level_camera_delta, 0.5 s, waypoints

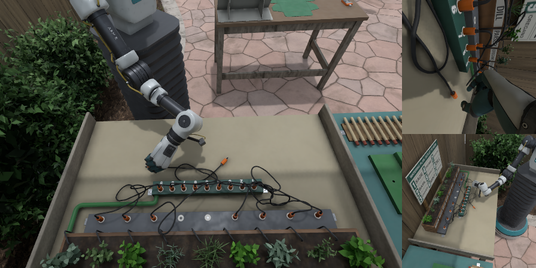R -218 706 352, -74 66 12, -14 2 -99, 15, tips 16 26 124, 15 68 125, 6 43 74, -10 40 66, -21 39 60. Base. Camera 758, -4 83 56, 100 4 0

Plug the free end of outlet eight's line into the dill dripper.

R499527502500494499501t500500500i500500500m500501499r500500500l500500500 B500500500
